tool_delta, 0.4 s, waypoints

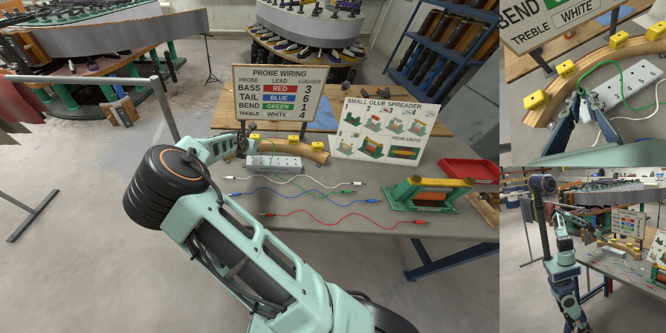R 15 588 637, 26 71 65, 93 -1 -37, 14. Base. Camera 710, 0 74 67, 100 0 0

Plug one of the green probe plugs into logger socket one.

R489496507500500500486 B500500500
